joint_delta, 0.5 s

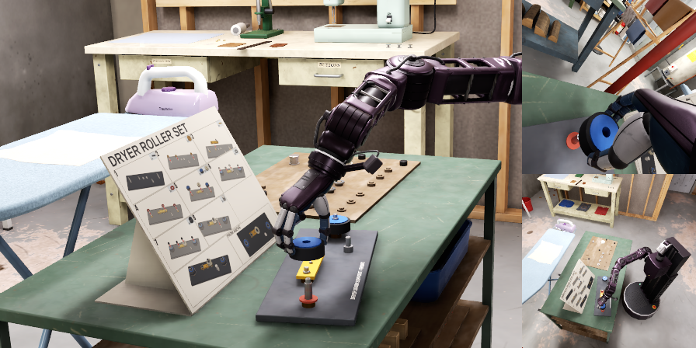R joints 97 -4 -105 51 79 -55 47, 642 117 120, -1 0 -100, 96 28 -1, 50, tips 13 7 105, 20 70 105, 5 70 105, -9 36 47, -18 35 43. Torso joints 535. Base. Camera 984 1396 609, -20 -94 -27, -97 22 -5

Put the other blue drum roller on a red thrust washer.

R462472546458442486499485t501518498i499491499m500490498r500500500l500500500 B500500500
